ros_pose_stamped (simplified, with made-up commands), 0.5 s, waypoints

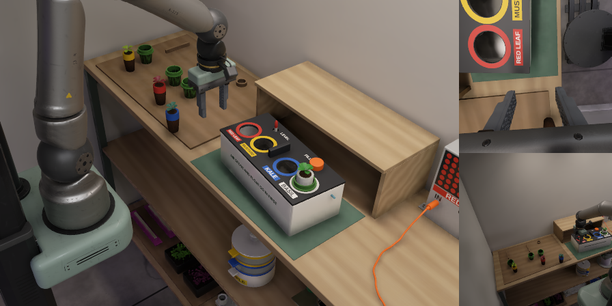R 425 4 165, 0 -1 -100, -100 0 0, 53. Base. Camera -201 -912 921, 46 62 -63, 80 -59 0
pose: {position: {x: 0.4252, y: 0.0041, z: 0.1654}, orientation: {x: 0.707, y: -0.707, z: 0.001, w: 0.003}}
gripper: {position: 0.0525}
base: {forward: 0.0000, left: 0.0000, turn_left: 0.000}

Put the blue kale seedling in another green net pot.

pose: {position: {x: 0.4005, y: 0.1703, z: 0.1298}, orientation: {x: 0.707, y: -0.707, z: 0.003, w: 0.000}}
base: {forward: 0.0000, left: -0.0002, turn_left: 0.000}
